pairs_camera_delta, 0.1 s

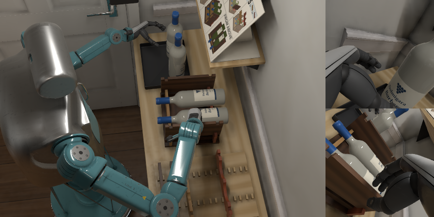R 138 67 1611, 28 41 87, 6 -91 41, 23, tips 15 28 125, 23 66 126, 6 66 125. L -15 -339 1924, 88 41 24, -28 85 -44, 87, tips 15 4 124, 21 -98 126, 4 -98 125. Base. Camera 1671, 0 -46 -89

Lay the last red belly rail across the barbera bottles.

R: position x=+12 y=+13 z=-19 rotation rx=+1.8 ry=+1.9 rz=+8.6 grip=+1 thumb thumb_x=+0 thumb_y=+0 thumb_z=+0 index index_x=+0 index_y=+0 index_z=+0 middle middle_x=+0 middle_y=+0 middle_z=+0 | L: position x=+0 y=+0 z=+0 rotation rx=+0.1 ry=+0.0 rz=-0.1 grip=+1 thumb thumb_x=+0 thumb_y=+0 thumb_z=+0 index index_x=+0 index_y=-1 index_z=+0 middle middle_x=+0 middle_y=+1 middle_z=+0 | base forward=+0 left=+0 turn_left=+0.0
